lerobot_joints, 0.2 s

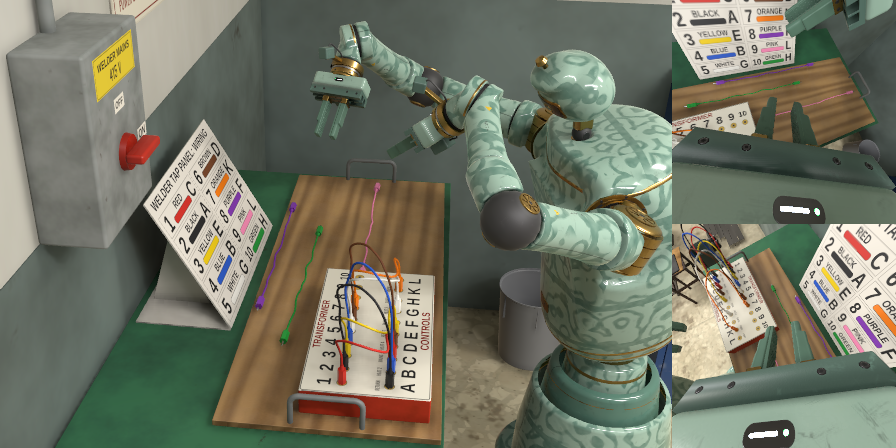R joints 116 33 -63 80 131 -93 16, 633 -87 316, 32 65 -69, 90 -44 0, 22. L joints 130 32 -72 119 109 -90 83, 498 11 319, 60 -48 -64, -62 -78 1, 22. Torso joints 184. Base. Camera 703 1542 993, -5 -88 -48, -100 5 1
{"right_j1.pos": 115.9, "right_j2.pos": 32.6, "right_j3.pos": -63.0, "right_j4.pos": 79.8, "right_j5.pos": 130.9, "right_j6.pos": -93.0, "right_j7.pos": 16.0, "right_grip.pos": 20, "left_j1.pos": 130.2, "left_j2.pos": 32.5, "left_j3.pos": -72.4, "left_j4.pos": 119.1, "left_j5.pos": 109.1, "left_j6.pos": -89.7, "left_j7.pos": 82.6, "left_grip.pos": 20, "t1.pos": 184.4, "forward.pos": 0.0, "left.pos": 0.0, "turn_left.pos": 0.0}

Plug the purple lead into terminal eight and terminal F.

{"right_j1.pos": 115.9, "right_j2.pos": 32.6, "right_j3.pos": -63.0, "right_j4.pos": 79.8, "right_j5.pos": 130.9, "right_j6.pos": -93.1, "right_j7.pos": 16.0, "right_grip.pos": 19, "left_j1.pos": 130.1, "left_j2.pos": 32.5, "left_j3.pos": -72.3, "left_j4.pos": 119.1, "left_j5.pos": 109.1, "left_j6.pos": -89.7, "left_j7.pos": 82.6, "left_grip.pos": 20, "t1.pos": 184.4, "forward.pos": 18.4, "left.pos": -12.1, "turn_left.pos": -1.9}
